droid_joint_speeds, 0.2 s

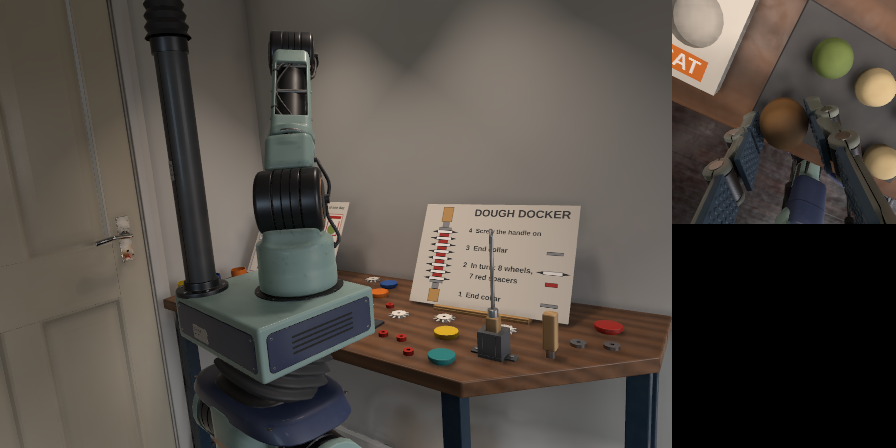R joints -45 36 10 113 -12 31 13, 296 363 98, 1 1 -100, 77 -63 0, 40. Torso joints 391. Base. Camera -416 -619 472, 65 74 -17, 74 -67 -8

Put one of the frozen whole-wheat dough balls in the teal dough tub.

[-0.24, 0.17, 0.03, -0.64, 0.05, 0.47, 0.18, 0.71, 0.000, 0.000, 0.000, 0.00]
